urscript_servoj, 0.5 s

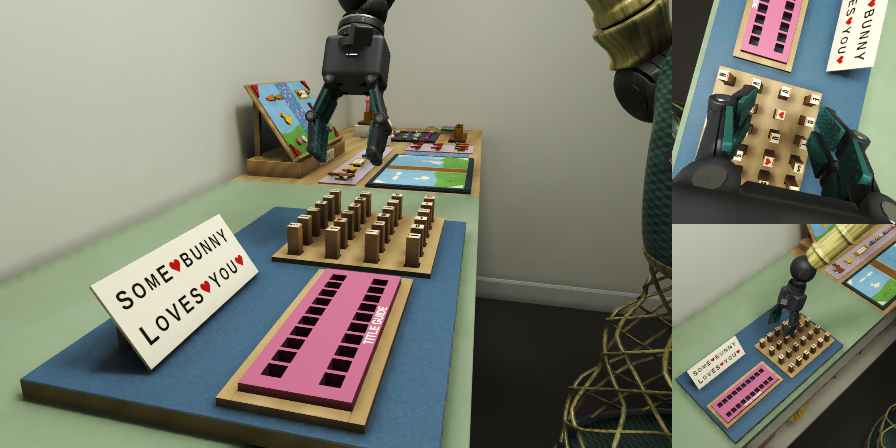R joints 147 8 27 106 -5 -29 -43, 741 36 929, 19 38 -91, 90 -44 0, 66. Torso joints 461. Camera 866 703 1036, -16 -94 -30, -99 16 1
servoj([2.5614, 0.1360, 0.4704, 1.8414, -0.0883, -0.5111, -0.7561])
rq_move(105)
set_torso([0.461])

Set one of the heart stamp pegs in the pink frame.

servoj([2.4959, 0.1071, 0.4825, 1.8066, -0.0963, -0.4749, -0.7658])
rq_move(196)
